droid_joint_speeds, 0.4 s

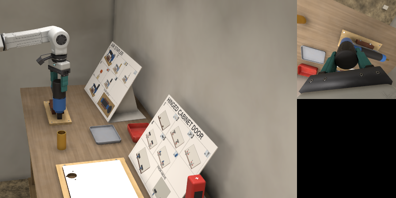R joints -80 60 79 83 -59 -96 -20, 752 288 172, 0 0 -100, -36 93 0, 58. Torso joints 560. Base. Camera 243 -1468 909, 44 81 -39, 89 -45 7

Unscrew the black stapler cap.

[0.04, -0.23, -0.31, 0.04, 0.28, -0.22, -1.92, 0.49, -0.002, 0.000, 0.000, 0.000]
